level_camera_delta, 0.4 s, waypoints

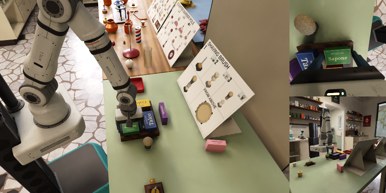R -72 762 556, 0 100 0, -98 0 -18, 92. Base. Camera 1565, -1 71 71, 100 1 0

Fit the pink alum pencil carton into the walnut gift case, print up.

R514459497500501500502 B500500500
